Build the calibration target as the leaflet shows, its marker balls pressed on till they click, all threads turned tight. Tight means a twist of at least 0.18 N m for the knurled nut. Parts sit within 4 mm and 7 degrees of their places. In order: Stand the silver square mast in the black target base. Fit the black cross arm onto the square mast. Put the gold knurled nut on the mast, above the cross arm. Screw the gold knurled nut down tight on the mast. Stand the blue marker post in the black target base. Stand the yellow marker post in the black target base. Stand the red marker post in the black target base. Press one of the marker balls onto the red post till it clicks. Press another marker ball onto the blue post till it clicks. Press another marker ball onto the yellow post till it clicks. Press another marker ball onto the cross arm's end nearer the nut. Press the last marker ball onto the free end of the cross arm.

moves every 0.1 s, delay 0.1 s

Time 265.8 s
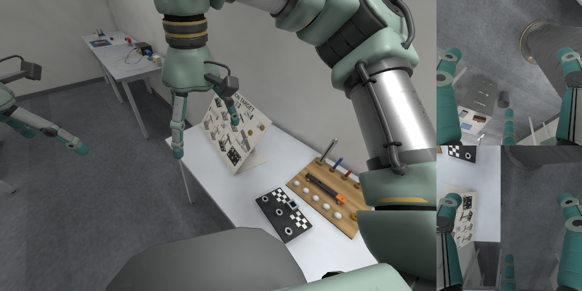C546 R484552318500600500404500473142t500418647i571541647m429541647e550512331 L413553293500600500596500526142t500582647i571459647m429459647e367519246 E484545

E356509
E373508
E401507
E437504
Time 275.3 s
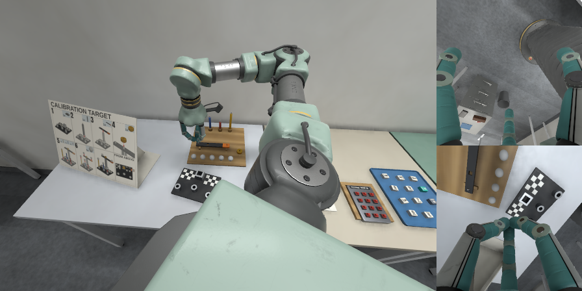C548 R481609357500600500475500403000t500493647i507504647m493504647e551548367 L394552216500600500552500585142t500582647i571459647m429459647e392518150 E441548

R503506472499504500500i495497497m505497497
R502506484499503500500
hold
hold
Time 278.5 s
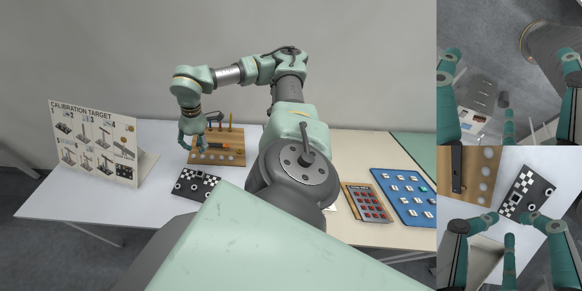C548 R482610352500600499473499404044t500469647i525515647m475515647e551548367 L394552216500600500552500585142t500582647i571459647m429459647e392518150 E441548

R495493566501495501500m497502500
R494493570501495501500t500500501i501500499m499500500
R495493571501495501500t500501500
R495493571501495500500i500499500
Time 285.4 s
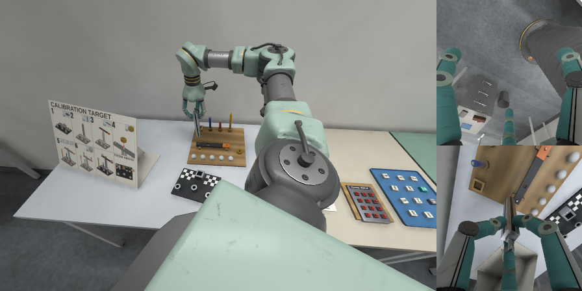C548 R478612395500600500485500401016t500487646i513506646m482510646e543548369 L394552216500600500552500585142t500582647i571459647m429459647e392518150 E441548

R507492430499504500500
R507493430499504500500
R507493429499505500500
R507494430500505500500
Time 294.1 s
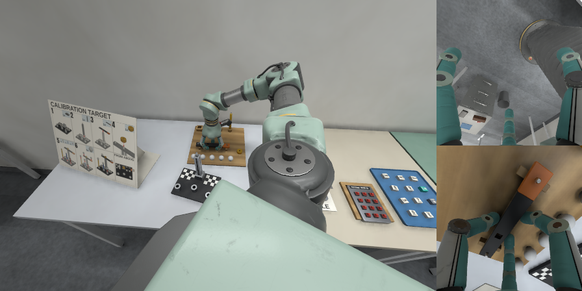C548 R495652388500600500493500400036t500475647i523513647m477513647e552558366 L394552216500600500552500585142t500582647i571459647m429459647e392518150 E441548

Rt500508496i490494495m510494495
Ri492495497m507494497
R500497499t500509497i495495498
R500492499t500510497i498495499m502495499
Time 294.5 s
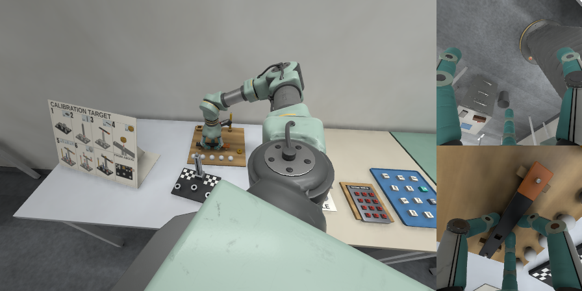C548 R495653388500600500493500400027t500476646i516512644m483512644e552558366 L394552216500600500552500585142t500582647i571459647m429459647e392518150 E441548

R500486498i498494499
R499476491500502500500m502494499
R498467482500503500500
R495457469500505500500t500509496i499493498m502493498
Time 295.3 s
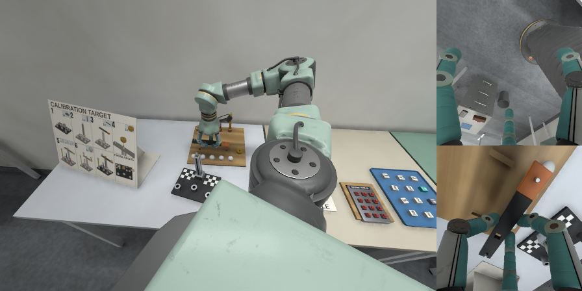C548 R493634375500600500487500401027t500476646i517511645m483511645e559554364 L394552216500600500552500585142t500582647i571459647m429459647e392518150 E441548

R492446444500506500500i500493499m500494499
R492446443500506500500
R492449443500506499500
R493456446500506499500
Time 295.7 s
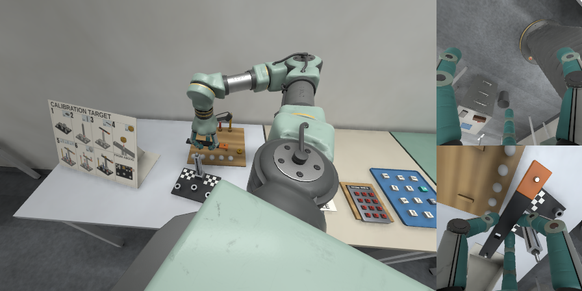C548 R490618358499600500480500402027t500475646i517510645m483511645e561551364 L394552216500600500552500585142t500582647i571459647m429459647e392518150 E441548

R494467452499506499500m499493499
R496484464499506500500
R498497476499505500500
R499503486
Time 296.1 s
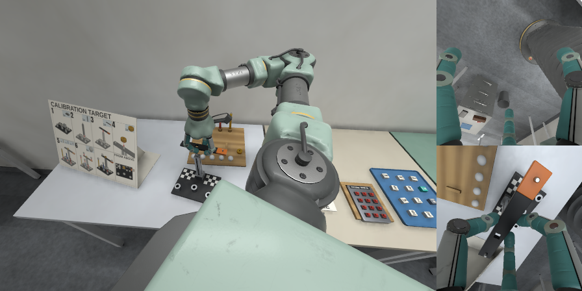C548 R488608344500600500474500403027t500475646i517510645m483510645e555549366 L394552216500600500552500585142t500582647i571459647m429459647e392518150 E441548

R500503493500502500500t500509497i494496497m506497497
hold
hold
Ri496495498m504495498
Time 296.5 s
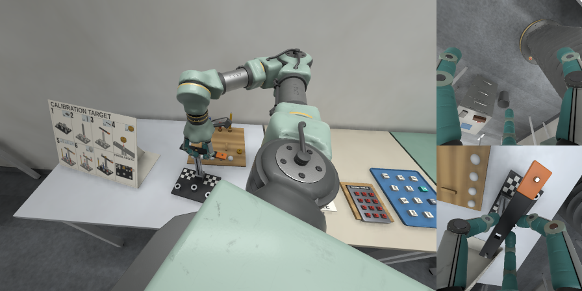C548 R488610342500600500471500404026t500476646i515511645m485512644e554549366 L394552216500600500552500585142t500582647i571459647m429459647e392518150 E441548

hold
Rt500509497i497494498m502494499
hold
R501499500
Ri496495497m504496497
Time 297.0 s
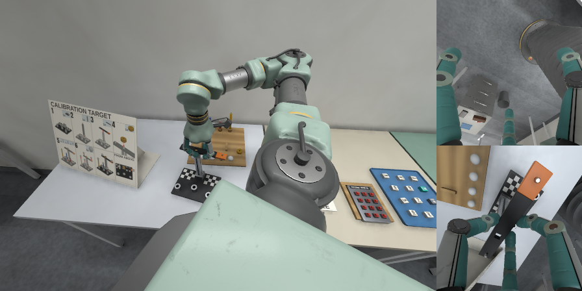C548 R488610342500600500471500404025t500476647i515511645m485511645e554550367 L394552216500600500552500585142t500582647i571459647m429459647e392518150 E441548

hold
hold
R501499499
R500501499502499499500
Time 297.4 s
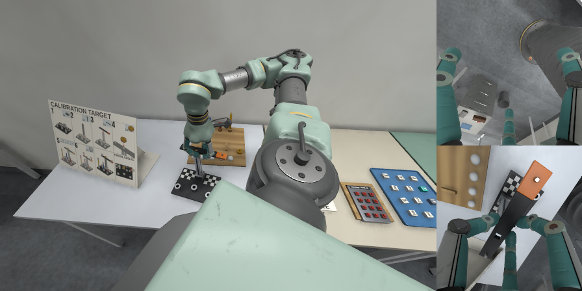C548 R488610342500600500471500404025t500476647i515511644m486511644e554550366 L394552216500600500552500585142t500582647i571459647m429459647e392518150 E441548

R500503499504499499500m502495499
R500505499504499499500e491498503
R500506499
R501506499
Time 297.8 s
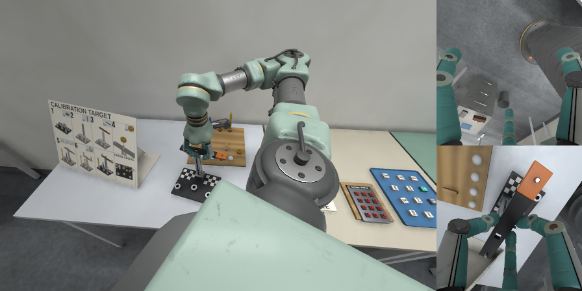C548 R488611342501600503472503404025t500476647i514511644m486511644e552550367 L394552216500600500552500585142t500582647i571459647m429459647e392518150 E441548

R501507499
R501507499
R501507499
R501507499
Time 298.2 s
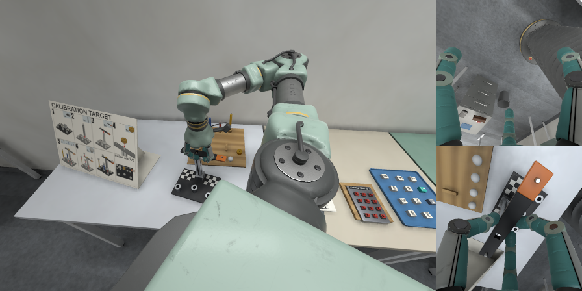C548 R488614342501600504472504404025t500476647i514511644m485511644e552551367 L394553216500600500552500585142t500582647i571459647m429459647e392519150 E441548

R501506499
R501506499
R501506499
hold
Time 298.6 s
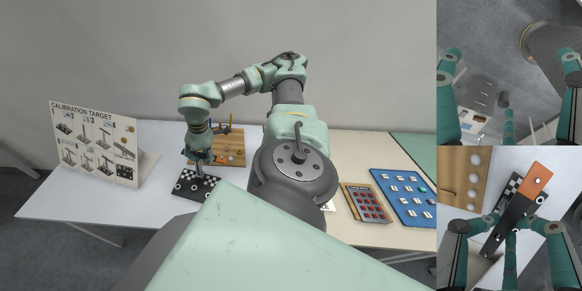C548 R488617342501600504472504404025t500476647i514511644m485511644e552551367 L394553216500600500552500585142t500582647i571459647m429459647e392519150 E441548

hold
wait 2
R501498499t500506498i498497499m502497499
R501497500t500501500i500499500m500499500
R501496500t500499500i501500500m499501500
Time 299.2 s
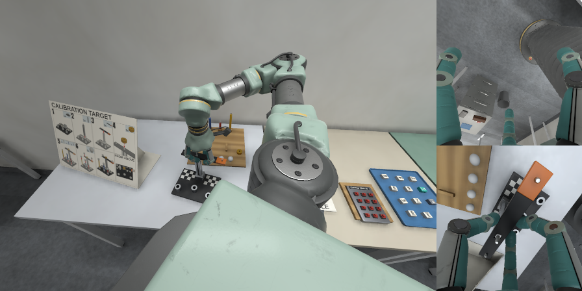C548 R488618342501600504472504404025t500476647i514511644m486511644e552552367 L394553216500600500552500585142t500582647i571459647m429459647e392519150 E441548

R501494500t500498500i502501500m498501500
R502487500500497500500t500497499i503502500m497502500
R504480502500494500500t500495499i506503500m494503500
R512473509499492500500t500487500i515507502m485507502
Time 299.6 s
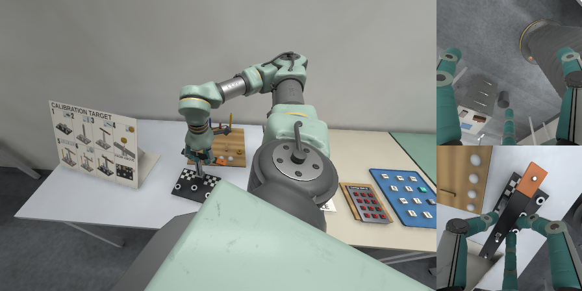C548 R488617342501600504473504404029t500473647i516512644m484513644e552551367 L394553216500600500552500585142t500582647i571459647m429459647e392519150 E441548

R521472518499491500500t500480500i522510502m478510502
R534481530499490500500t500481500i523511502m477510502
R544493540499490501500e557505474
R550507545499490501500t500494500e559509469
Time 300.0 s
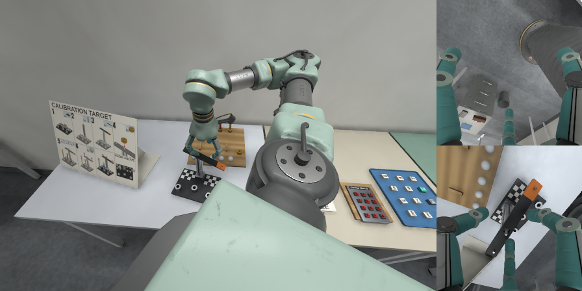C548 R493609347501600503482503402070t500454647i535521646m464522647e561550364 L394553216500600500552500585142t500582647i571459647m429459647e392519150 E441548

R553517548499490500500e554511468
R553523548500490500500m498501500e546509469
R552527547500490500500i501500500e537507472
R549533544500490500500
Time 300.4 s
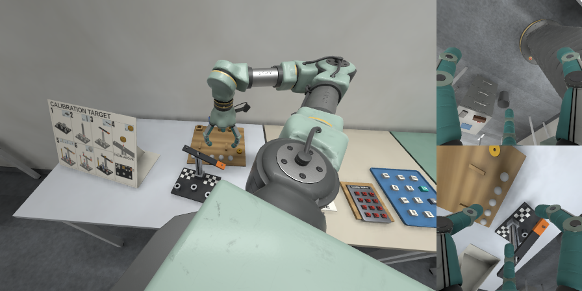C548 R508612362500600501492501400086t500449647i544526647m456525647e578551354 L394551216500600500552500585142t500582647i571459647m429459647e392518150 E441548

R546540541500490500500i501500500
R540549535500490500500
R533556528500490500500
R524556520501490499500
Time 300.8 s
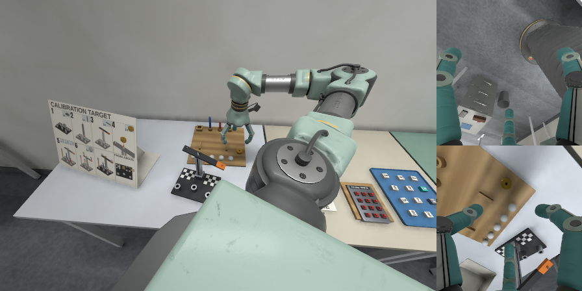C548 R522624375499600500503500400087t500448647i544526647m456526647e586553348 L394552216500600500552500585142t500582647i571459647m429459647e392518150 E441548

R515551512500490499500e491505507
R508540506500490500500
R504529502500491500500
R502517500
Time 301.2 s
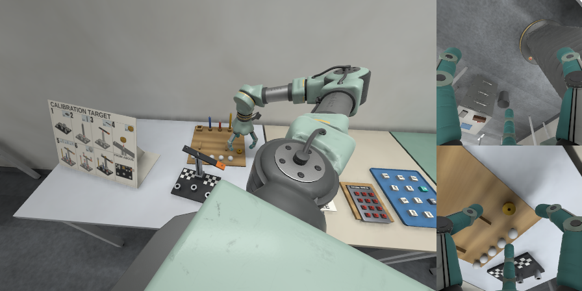C548 R528641380500600500514500401087t500448647i544526647m456526647e585553349 L394552216500600500552500585142t500582647i571459647m429459647e392518150 E441548

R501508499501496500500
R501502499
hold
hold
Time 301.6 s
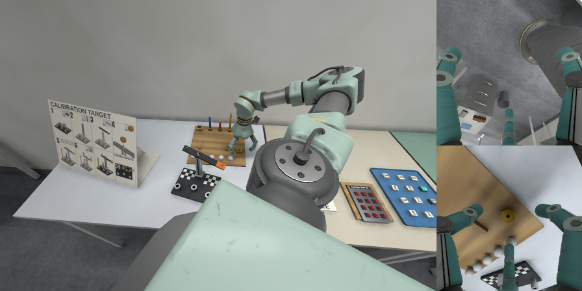C548 R528645381500600500519500402087t500448647i544526647m456526647e583554350 L394552216500600500552500585142t500582647i571459647m429459647e392518150 E441548

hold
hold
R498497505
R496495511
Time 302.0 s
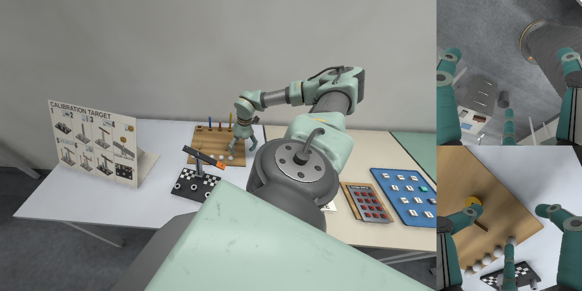C548 R528645381500600500520500402087t500448647i544526647m456526647e583554350 L394552216500600500552500585142t500582647i571459647m429459647e392518150 E441548

R492493521
R490491528
R488493532
R488496531
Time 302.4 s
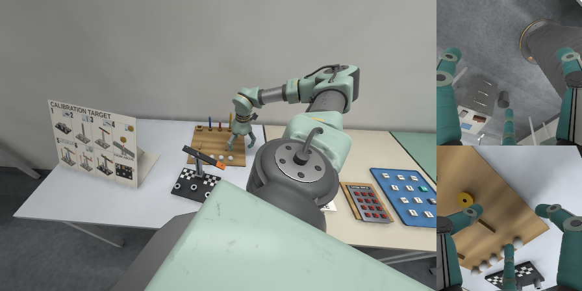C548 R526644386500600500520500402087t500448647i544526647m456526647e580554353 L394552216500600500552500585142t500582647i571459647m429459647e392518150 E441548

R490501524
R494505515
R497505507
hold
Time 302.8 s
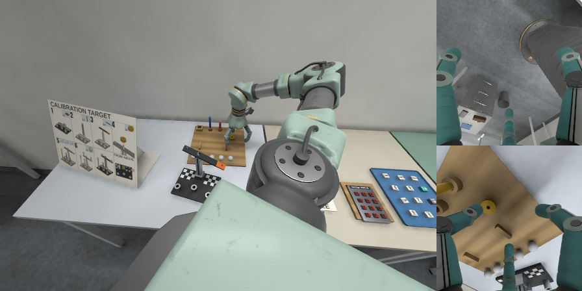C548 R523644394500600500520500402087t500448647i544526647m456526647e574553357 L394552216500600500552500585142t500582647i571459647m429459647e392518150 E441548

hold
hold
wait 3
R500498498
hold
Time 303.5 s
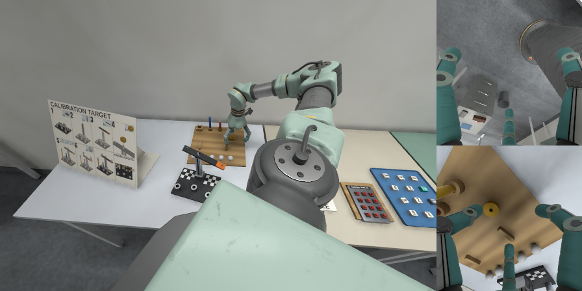C548 R523645395500600500520500402087t500448647i544526647m456526647e573553357 L394552216500600500552500585142t500582647i571459647m429459647e392518150 E441548

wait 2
R494497498500495500500
R487496499500490500500
R481493505500486500500
R481491512500485500500
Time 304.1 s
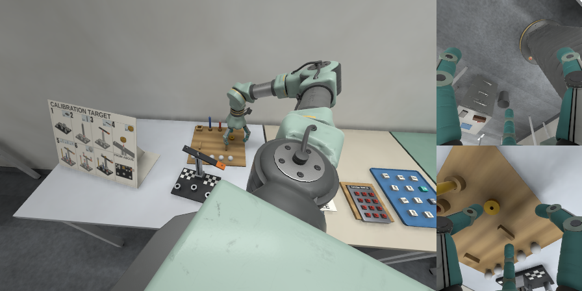C548 R521645395500600500523500403087t500448647i544526647m456526647e572553358 L394552216500600500552500585142t500582647i571459647m429459647e392518150 E441548

R492492519500484500500
R503494522500484500500
R510500519500484500500
R509505512500485500500
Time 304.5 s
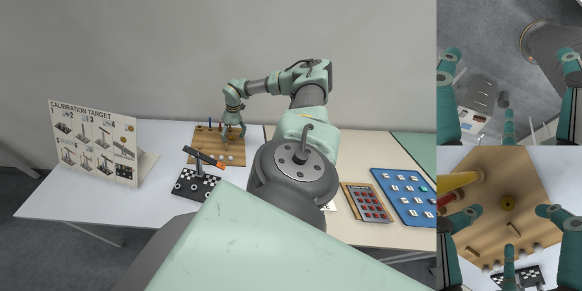C548 R518643400500600500539500408087t500448647i544526647m455526647e568553360 L394552216500600500552500585142t500582647i571459647m429459647e392518150 E441548

R506506506500488500500
hold
hold
hold
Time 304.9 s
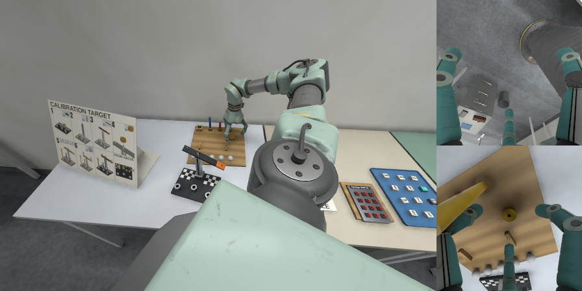C548 R520645404500600500551499414087t500448647i544526647m455526647e566554361 L394552216500600500552500585142t500582647i571459647m429459647e392518150 E441548

hold
hold
R500503498t500508500i493496500m507496500
R500509498t500512500i490494500m510494500
R500516498t500512500i490494500m510494500
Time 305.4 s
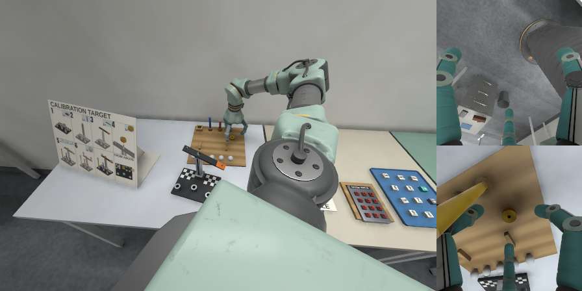C548 R520646404500600500552499415080t500452647i542524647m458524647e566554361 L394552216500600500552500585142t500582647i571459647m429459647e392518150 E441548

R500520499t500512500i490494500m511494500
R500518498t500512500i490494500m511494500
R501514499t500512500i490494500m511494500
Rt500512500i489494500m511494500
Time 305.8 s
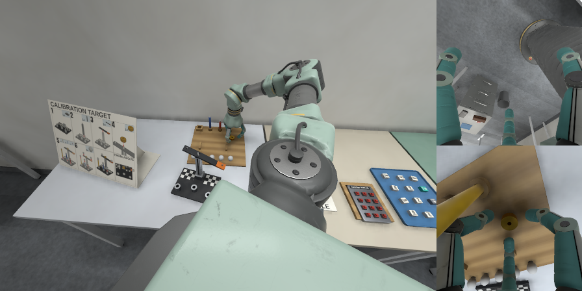C548 R520652403500600499552499415050t500468647i529517647m471517647e564555362 L394552216500600500552500585142t500582647i571459647m429459647e392518150 E441548

Rt500512500i489494500m511494500
Rt500505500i490494500m505497500
Rt500505500i495497500m505497500
Rt500502499i498499499m503498499
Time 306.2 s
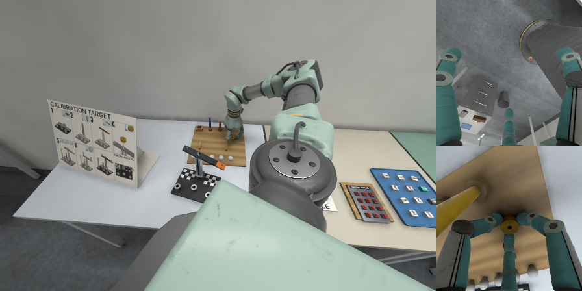C548 R520653403500600500552499415027t500479647i518510647m481511647e563555363 L394552216500600500552500585142t500582647i571459647m429459647e392518150 E441548

Rt500506498i495497497m507496497
Rt500509496i490494494m511494494
R500497498t500510496i489493494m512493494
R500492498
